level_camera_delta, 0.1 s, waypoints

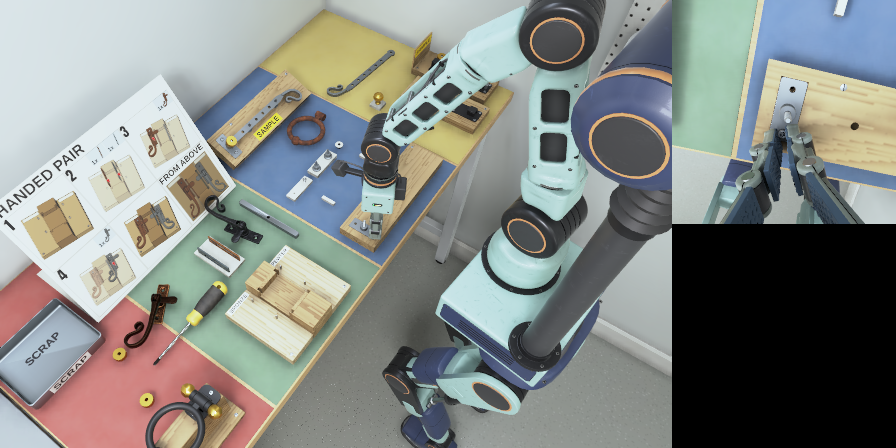R 80 1002 653, 1 100 0, 12 0 99, 8. Base. Camera 1045, 0 83 55, 100 1 0

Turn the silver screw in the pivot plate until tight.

R499500499500532500492 B500500500
